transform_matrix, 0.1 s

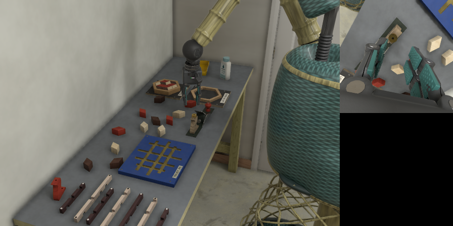R 544 61 165, 0 0 -100, 80 60 0, 44. Base. Camera -208 1327 957, 49 -71 -51, -83 -56 -1
matrix: -0.597 0.803 0.004 0.544 0.803 0.597 0.002 0.061 -0.001 0.004 -1.000 0.165; gripper: 0.044
base: 0.000 0.000 0.000

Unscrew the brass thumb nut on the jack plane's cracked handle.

matrix: -0.489 0.872 0.004 0.539 0.872 0.489 0.002 0.062 0.000 0.005 -1.000 0.149; gripper: 0.041
